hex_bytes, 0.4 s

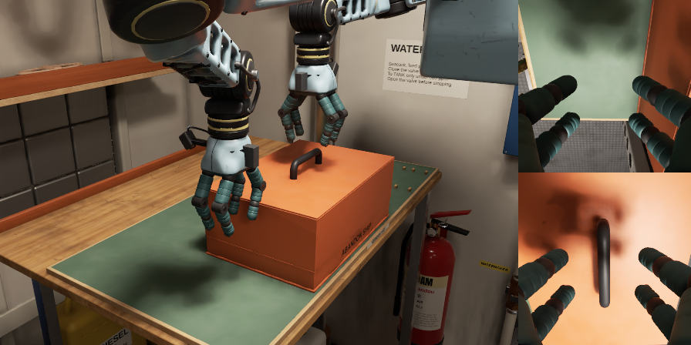R 100 263 898, 2 100 0, 83 -2 -56, 57, tips 18 -37 131, 19 36 131, -19 36 131, -19 -36 132. L -45 334 684, 0 100 0, 55 0 83, 44, tips 19 30 131, 19 -30 131, -19 -30 131, -19 30 131. Base. Camera 1382, 0 36 93, 100 1 0

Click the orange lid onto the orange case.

9B780C5798008008006B38008008008008008008008008008008008007FE8057FE8008008009AA800800800800800800800800800800800800800800800
